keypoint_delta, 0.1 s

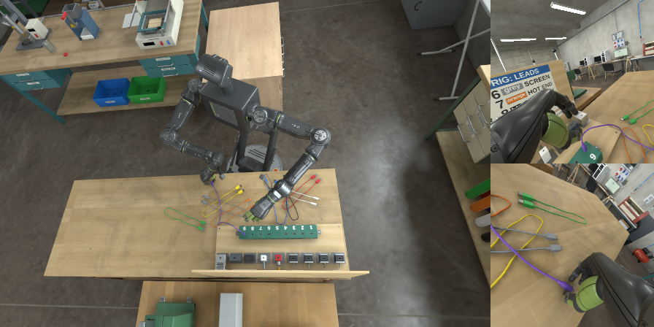R -437 1477 613, 1 100 0, -90 0 -43, 9, tips 15 29 124, 15 64 125, 6 43 75, -10 40 66, -22 39 60. L -172 1264 343, -61 78 -13, 46 48 75, 26, tips 15 -27 124, 23 -67 125, 6 -69 125, -10 -40 65, -21 -39 59. Base. Camera 1492, -13 89 44, 99 15 0

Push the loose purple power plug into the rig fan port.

R500503500497501500506501504t500503500i500498500m500500499r500500501l500500499 L500500499498497497502502504t500499500i500502500m500501500r500500501l501500500 B500500500
